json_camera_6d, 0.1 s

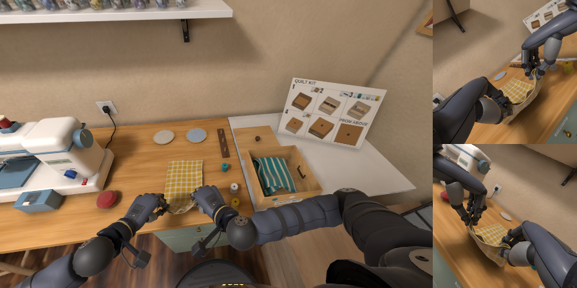R -66 206 566, -33 41 85, -47 -85 23, 0, tips 16 47 123, 22 60 125, 3 55 126, -12 51 122, -28 53 109. L -179 219 555, 24 36 90, -25 92 -30, 0, tips 16 -39 125, 22 -53 127, 4 -53 126, -13 -47 122, -28 -49 109. Base. Head -8 48. Camera 657, 0 -67 -74
{"right": {"position": [-0.066, 0.206, 0.566], "rotation": [-0.818, 0.330, -0.472, -0.475, -0.850, 0.228], "gripper": 0.000, "thumb": [0.016, 0.047, 0.123], "index": [0.022, 0.060, 0.125], "middle": [0.003, 0.055, 0.126], "ring": [-0.012, 0.051, 0.122], "little": [-0.028, 0.053, 0.109]}, "left": {"position": [-0.179, 0.219, 0.555], "rotation": [0.939, 0.155, -0.308, -0.250, 0.922, -0.297], "gripper": 0.000, "thumb": [0.016, -0.039, 0.125], "index": [0.022, -0.053, 0.127], "middle": [0.004, -0.053, 0.126], "ring": [-0.013, -0.047, 0.122], "little": [-0.028, -0.049, 0.109]}, "base": [0.000, 0.000, 0.000], "head": [-0.139, 0.836]}

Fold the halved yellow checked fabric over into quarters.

{"right": {"position": [-0.069, 0.171, 0.569], "rotation": [-0.808, 0.292, -0.511, -0.507, -0.786, 0.354], "gripper": 0.000, "thumb": [0.019, 0.074, 0.108], "index": [0.020, 0.043, 0.118], "middle": [0.004, 0.045, 0.121], "ring": [-0.012, 0.051, 0.122], "little": [-0.028, 0.053, 0.109]}, "left": {"position": [-0.183, 0.183, 0.559], "rotation": [0.927, 0.113, -0.356, -0.268, 0.866, -0.422], "gripper": 0.000, "thumb": [0.020, -0.075, 0.107], "index": [0.018, -0.029, 0.115], "middle": [0.005, -0.043, 0.121], "ring": [-0.013, -0.047, 0.122], "little": [-0.028, -0.050, 0.109]}, "base": [0.000, 0.000, 0.000], "head": [-0.138, 0.836]}
